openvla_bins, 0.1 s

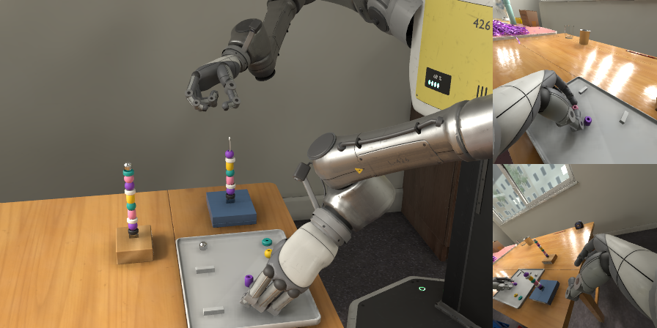R -63 -113 1386, 15 83 -53, -98 8 -16, 15, tips 16 29 122, 18 73 123, 7 47 80, -11 44 71. L 5 199 1020, -57 63 53, 36 -39 85, 3, tips 17 -36 122, 19 -63 124, 7 -47 80, -11 -43 71. Base. Camera 617, 0 -91 -42

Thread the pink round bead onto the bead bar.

128 128 128 128 128 128 38 128 128 128 128 128 128 128 128 128 128 128 128 128 127 128 128 128 128 0 127 126 127 128 130 127 128 128 126 128 128 127 128 128 128
